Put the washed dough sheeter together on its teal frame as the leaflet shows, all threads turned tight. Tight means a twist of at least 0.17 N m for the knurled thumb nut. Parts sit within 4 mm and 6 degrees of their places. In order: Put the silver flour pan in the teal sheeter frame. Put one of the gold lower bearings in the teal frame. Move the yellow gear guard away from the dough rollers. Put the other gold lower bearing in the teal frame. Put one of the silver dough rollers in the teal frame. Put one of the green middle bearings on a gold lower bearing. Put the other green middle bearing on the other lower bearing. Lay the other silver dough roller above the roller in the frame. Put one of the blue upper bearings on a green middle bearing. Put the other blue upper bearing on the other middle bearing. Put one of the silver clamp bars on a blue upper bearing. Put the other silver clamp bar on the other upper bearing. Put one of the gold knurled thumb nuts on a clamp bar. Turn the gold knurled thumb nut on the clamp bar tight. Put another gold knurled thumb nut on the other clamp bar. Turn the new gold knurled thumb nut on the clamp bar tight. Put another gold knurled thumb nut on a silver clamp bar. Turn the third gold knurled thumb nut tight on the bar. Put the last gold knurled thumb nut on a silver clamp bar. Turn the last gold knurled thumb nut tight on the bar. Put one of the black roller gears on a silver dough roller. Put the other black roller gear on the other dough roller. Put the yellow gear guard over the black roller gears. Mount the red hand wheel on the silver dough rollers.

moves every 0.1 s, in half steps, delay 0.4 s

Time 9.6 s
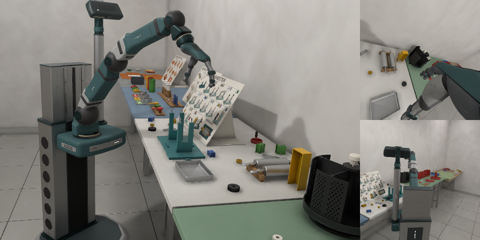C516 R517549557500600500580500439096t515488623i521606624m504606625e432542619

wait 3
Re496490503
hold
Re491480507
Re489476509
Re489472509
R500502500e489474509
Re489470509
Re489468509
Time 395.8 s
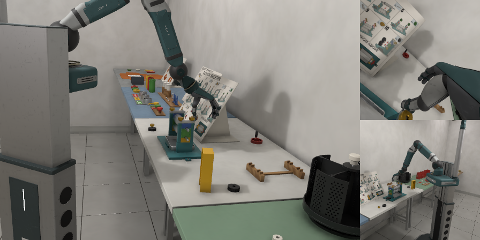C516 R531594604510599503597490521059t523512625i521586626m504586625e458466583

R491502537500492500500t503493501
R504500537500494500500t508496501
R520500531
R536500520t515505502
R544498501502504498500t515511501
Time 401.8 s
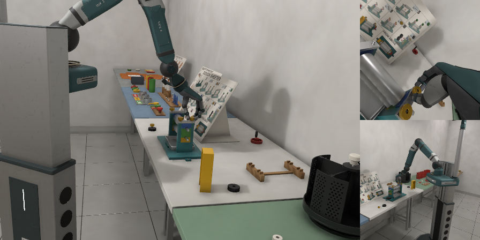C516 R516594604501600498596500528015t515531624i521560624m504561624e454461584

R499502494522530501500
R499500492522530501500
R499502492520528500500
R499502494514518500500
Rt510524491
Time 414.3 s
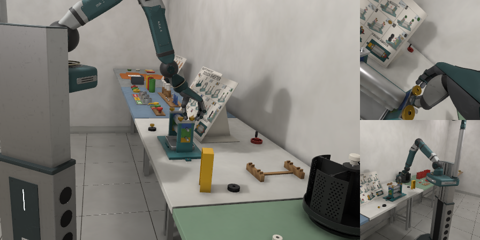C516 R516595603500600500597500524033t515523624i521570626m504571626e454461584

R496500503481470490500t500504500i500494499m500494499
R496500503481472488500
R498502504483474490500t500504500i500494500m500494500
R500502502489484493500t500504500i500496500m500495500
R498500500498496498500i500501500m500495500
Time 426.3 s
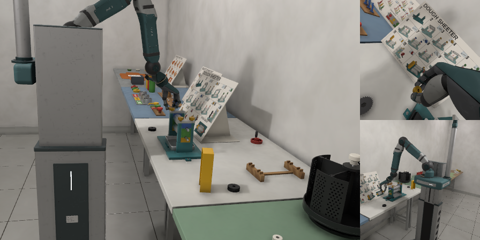C516 R494599670500600500590500543016t516531624i521562625m504563625e447462643

R534474418498518500500
R523504442500514500500
R512526469
R506524487498502500500
hold
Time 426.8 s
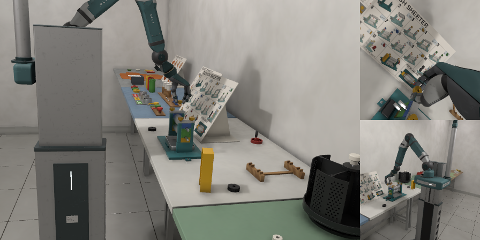C516 R505587649500600500597500525016t516531624i521562625m504562625e443453629

hold
hold
hold
hold
R498500500
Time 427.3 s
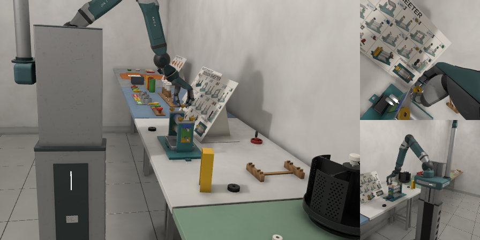C516 R506590645500600500598500522016t516531624i521562625m504562625e447456627

R498502502500498502500
R500506502
R500508502500500502500
R500510500
R500510500
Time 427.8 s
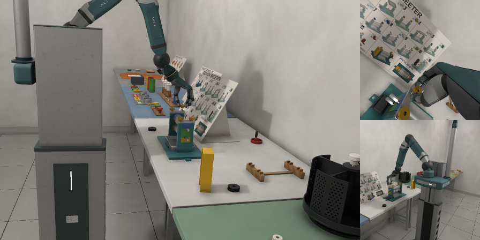C516 R506591645499600500598501522016t516531624i521562625m504562625e447456627

R500510500
R500508500
hold
Rt499511497m501496499
hold
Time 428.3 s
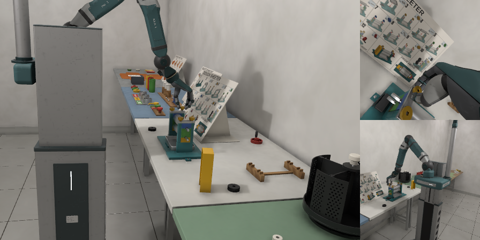C516 R506593645498600499597502522016t516531624i521562625m504562625e448458628

hold
R500502500504506500500t500515496i499491498m500495498
R500502498512518501500t500515495
R500502496516524504500
R500502496516524504500t501516495i500491497m501494498
R500502496518526502500
R498502496518526500500
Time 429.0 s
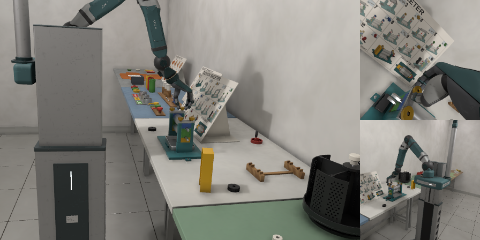C516 R506594645498600502598501519016t515531624i521561625m504562625e449459628

R498502496518524498500
R498502496518526498500
R498502496520526498500
R498502496520524498500
R498502498514518498500
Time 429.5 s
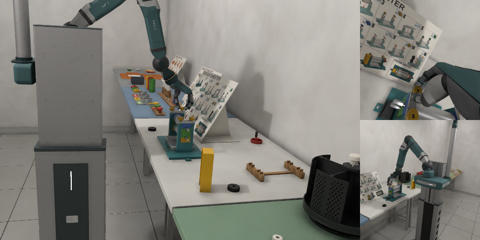C516 R506594645500598519600501495016t515531624i521561625m505562625e450459627

hold
hold
R500500500498496500500t501514496i499492497m500495498
R502500502494494499500t501506498i500497499m500498499
R504500502492490497500t500499500i500501500m500501500
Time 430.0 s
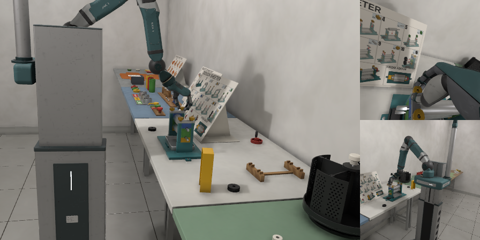C516 R506594644507594533597502476016t515531624i521561626m505562625e451460626

R506498503490486497500t500498500i500503500m500503500
R508498503487482494500t499496500i500505500m500505501
R509496505485480494500t499489500i500514500m500513501
R509496505483478494500t499477499i500523500m500516501
R510498503483476494500t499476498m500516500
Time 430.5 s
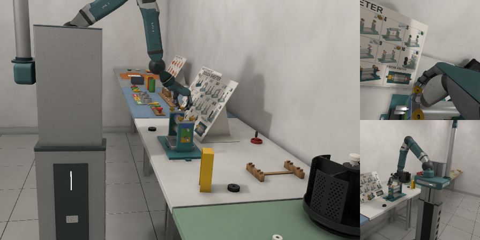C516 R507594644506595529598499482019t516528624i522562626m505563624e451460626

R508498503481476494500t500489500i500510500m500511500
R507496505481476494500t500500501
R507496505481476494500t501504501
R509498507483478494500t500503500
R514498520490484497500
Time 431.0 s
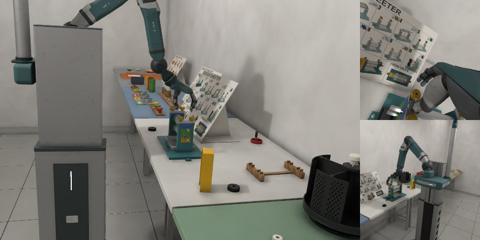C516 R509593645507599515600493503065t515504624i522585626m504582625e450460627

R520500531496490498500
R529500526
R537500513t501506501
R539500497500504500500t499510501
R535500480500506500500t495512501
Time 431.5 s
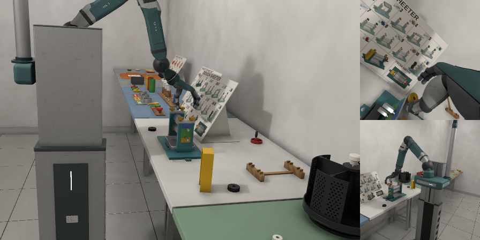C516 R512593647510599502597490523067t514504624i522586626m504586625e451461629

R514500469500506500500t492510500
R490500467500506500500t490504499
R473500477t494500499
R467502490t496498499
R469502506500498500500t498494500
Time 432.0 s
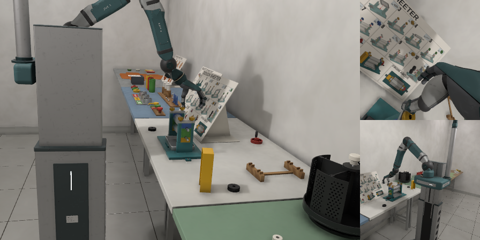C516 R521593647510599502597490521061t519510625i522586626m504586625e453463628

R475502521500496500500t501492500
R488502531500494500500t505491501
R502502534500494500500t508493501
R521500527t512499501
R537500515t513505501
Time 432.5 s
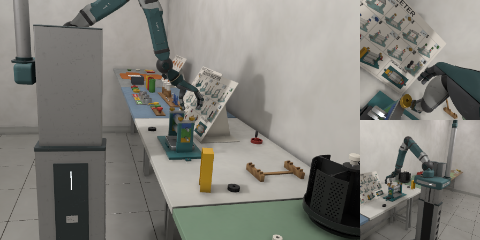C516 R514593644510599502597490520057t507514623i522586626m504586625e451461628

R543500497500504498500t508509501
R537500480500506498500t501511500
R514500469500506500500t497510501
R490500467500506500500t495505500
R473500477t493500500
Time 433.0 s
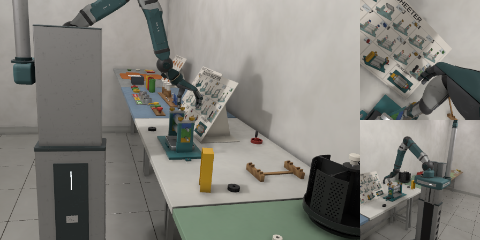C516 R517593650510599502597490524071t521500624i522586626m504586625e452463630

R465502488t491494500
R465504506500498500500t490488500
R469504520500494502500t494483501
R480504532500492502500t500480501
R494504535500494500500t505479501
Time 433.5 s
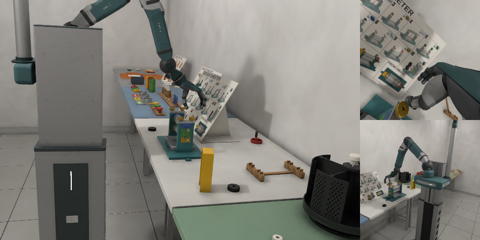C516 R518592643511599502598489519050t520521624i522586626m504586625e452461626

R513504528t515485501
R532502516t517497501
R543500495502504500500t514504501
R539500479500506500500t507509501
R516500470500506498500t499511501
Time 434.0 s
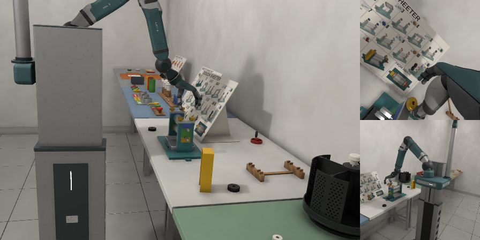C516 R513593649510599502596490524073t503498623i522586626m504586625e451462630

R494500467500506498500t494512501
R479500473t489511501
R472500484t482508502
R473500505t477507502
R477500521498492500500t474503502
